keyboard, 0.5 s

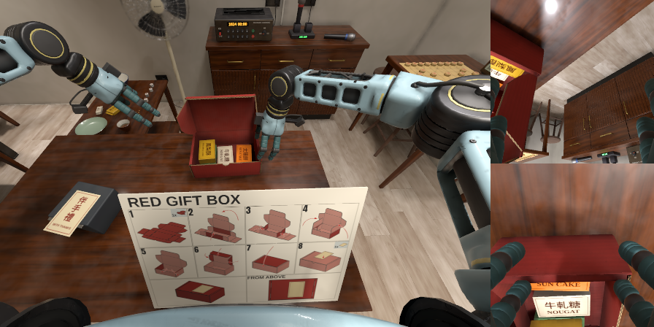R 61 457 420, -17 99 -1, 5 0 -100, 74, tips 18 -45 131, 19 45 131, -19 45 131, -19 -45 131. L -305 335 460, 33 87 36, -71 -3 71, 112, tips 19 66 131, 19 -66 131, -19 -66 131, -19 66 131. Base. Head 0 53. Camera 544, 0 80 61, 100 0 0

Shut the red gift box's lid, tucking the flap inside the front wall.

L> d40 f30 w71 k5 q1 l2
